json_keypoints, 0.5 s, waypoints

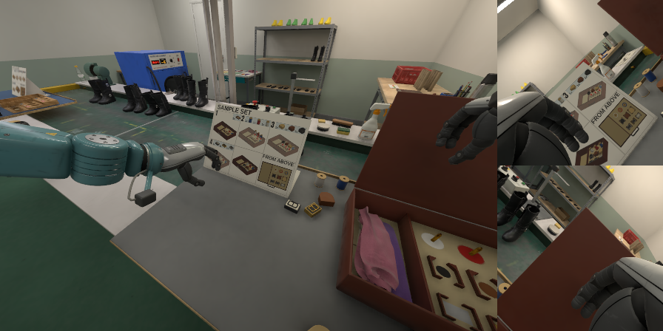R 450 -412 312, 14 -6 -99, 91 -39 15, 40, tips 15 20 124, 21 74 125, 4 74 126. L 500 108 204, 31 -28 -91, -66 62 -42, 41, tips 15 -19 124, 21 -75 125, 4 -75 125. Base. Head 0 37. Camera 161 0 490, 80 0 -60, 0 -100 0
{"right": {"points": [433.5, -404.2, 430.4, 423.3, -399.9, 307.2, 477.4, -423.3, 316.4], "thumb": [14.5, 19.6, 124.2], "index": [21.2, 74.3, 125.1], "middle": [3.9, 74.4, 125.6]}, "left": {"points": [462.9, 142.2, 312.6, 480.1, 127.5, 190.8, 520.7, 89.5, 216.6], "thumb": [15.3, -18.8, 124.1], "index": [21.0, -75.0, 125.3], "middle": [4.3, -75.2, 125.2]}, "base": [0.0, 0.0, 0.000], "head": [0.002, 0.649]}

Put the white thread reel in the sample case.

{"right": {"points": [501.2, -315.7, 359.4, 483.9, -309.2, 236.6, 543.3, -331.4, 243.6], "thumb": [15.2, 16.7, 124.2], "index": [21.2, 76.8, 125.1], "middle": [3.9, 77.0, 125.1]}, "left": {"points": [462.8, 142.2, 312.6, 480.0, 127.5, 190.8, 520.8, 89.4, 216.7], "thumb": [15.6, -19.5, 124.1], "index": [21.0, -74.5, 125.3], "middle": [4.4, -75.3, 125.2]}, "base": [0.0, -0.1, 0.001], "head": [0.003, 0.648]}
